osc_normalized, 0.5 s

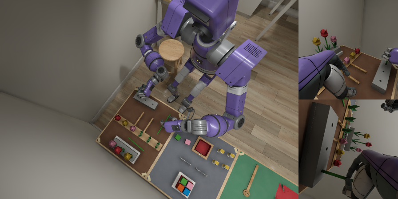R 458 -146 112, 68 -62 -39, 69 72 4, 0, tips 18 36 106, 20 53 108, 6 44 67, -10 41 60. L 446 125 166, -18 -47 -87, -93 36 0, 20, tips 15 -22 125, 15 -71 125, 6 -44 75, -10 -40 66. Base. Camera 601 190 998, -19 -26 -95, -74 67 -4

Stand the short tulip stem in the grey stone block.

[0.000, 0.000, -0.079, 0.000, 0.000, 0.000, 1.00, 0.000, 0.000, 0.000, 0.000, 0.000, 0.000, 0.000, 0.000, 0.000, 0.000, 0.000, 0.000, 0.000, 0.000, 0.000, 0.000, 0.000, 0.000, 0.59, 0.000, 0.000, 0.000, 0.000, 0.000, 0.000, 0.000, 0.000, 0.000, 0.000, 0.000, 0.000, 0.000, 0.000, 0.000]
